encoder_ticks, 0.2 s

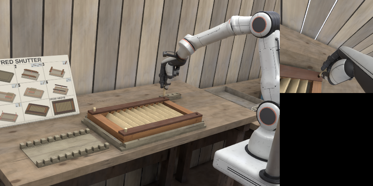R joints 0 15 105 -35 30 34, 704 -19 139, 2 1 -100, 94 -35 2, 0, tips 21 56 176, 34 78 178, 9 74 177, -14 61 79, -31 60 72. Torso joints 465. Base. Camera -585 1319 725, 70 -63 -33, -64 -76 11
2043,2217,3242,1649,2394,2438,0,21,56,176,34,78,178,9,74,177,-14,61,79,-31,60,72,465,0,0,2048

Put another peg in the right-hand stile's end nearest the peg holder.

2046,2211,3265,1641,2360,2469,0,22,64,174,33,72,176,9,72,176,-15,61,80,-30,59,73,465,0,0,2048
